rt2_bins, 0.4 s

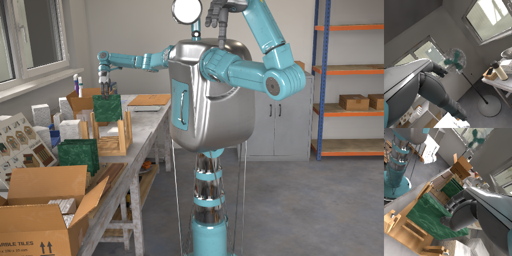R 324 -610 287, 0 0 -100, 38 92 1, 9, tips 15 36 123, 23 60 125, 6 60 124. L 215 563 631, 40 32 -86, -57 -64 -51, 96, tips 15 12 123, 21 -106 124, 4 -106 125. Base. Camera 630 1431 666, -35 -90 -27, -93 37 -3

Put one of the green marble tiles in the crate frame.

0 127 127 79 128 128 128 255 128 128 128 128 128 128 128 128 128 128 128 128 128 128 128 0 128 128 128 128 128 128 128 128 128 128 128 128
